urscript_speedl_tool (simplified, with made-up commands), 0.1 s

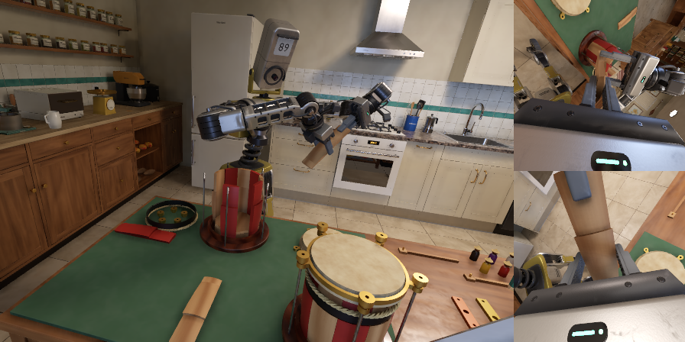R 260 247 931, 49 73 48, 56 16 -81, 55. L 325 190 964, -67 67 -33, -49 -73 -48, 12. Base. Camera 572, 3 36 93, 100 -8 0

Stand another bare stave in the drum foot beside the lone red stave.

right: speedl(in_tool([-0.001, 0.001, 0.003, 0.02, -0.02, 0.01]), a=5)
right: rq_move(82)
left: speedl(in_tool([0.000, 0.000, 0.000, 0.00, 0.00, 0.00]), a=5)
left: rq_move(254)
set_base([0.000, 0.000, 0.00])
